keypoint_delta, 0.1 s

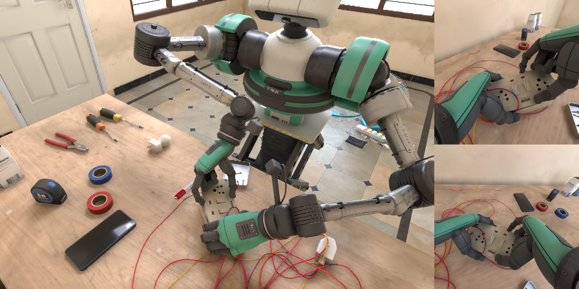R 7 491 408, 18 90 -38, -94 6 -32, 39, tips 18 11 123, 16 85 120, 6 45 62, -10 43 55, -22 42 51. L 23 536 359, -21 82 53, 94 1 35, 69, tips 18 -4 125, 21 -87 125, 4 -88 125, -12 -88 122, -28 -90 109. Camera 562, 1 63 78, 100 -1 0

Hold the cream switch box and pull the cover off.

R496504500491499496520499505t504543486i504458488m500500500r500500500l501499501 L500503499489499497516501507t501449488i499532495m500517497r500506500l501502501
